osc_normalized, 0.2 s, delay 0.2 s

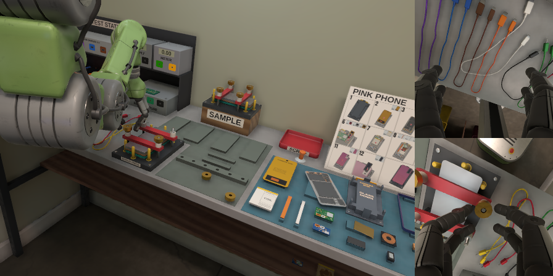R 478 66 81, 0 0 -100, -55 84 0, 33, tips 18 -24 147, 18 24 147, -18 23 146, -18 -23 146. L 496 480 145, 0 0 -100, 50 -87 0, 126, tips 18 74 147, 18 -74 147, -18 -74 147, -18 74 147. Base. Camera -122 -545 498, 77 43 -46, 54 -84 11

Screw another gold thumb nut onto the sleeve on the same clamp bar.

[-0.045, 0.015, -0.004, -0.001, 0.001, 0.669, 0.49, 0.000, 0.000, 0.000, 0.000, 0.000, 0.000, 0.000, 0.000, 0.000, 0.000, 0.000, 0.000, 0.000, 0.000, 0.000, 0.000, 0.000, 0.000, -1.00, 0.000, 0.000, 0.000, 0.000, 0.000, 0.000, 0.000, 0.000, 0.000, 0.000, 0.000, 0.000, 0.000, 0.000, 0.000]
